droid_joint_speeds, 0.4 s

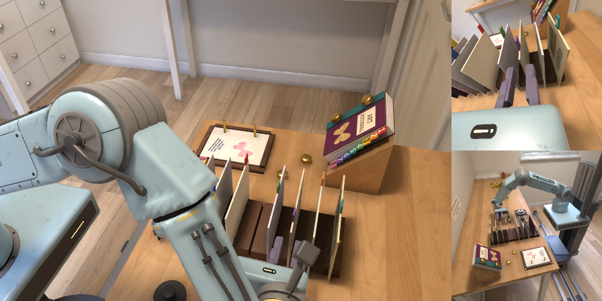R joints -10 61 -27 89 -37 -132 -99, 631 120 113, 0 99 -15, 100 0 -1, 18. Torso joints 495. Base. Camera 653 -213 611, -26 70 -66, 95 29 -6

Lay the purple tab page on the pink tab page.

[-0.15, 0.00, -0.03, 0.06, 0.02, 0.09, -0.12, 0.75, 0.000, 0.000, 0.000, 0.000]
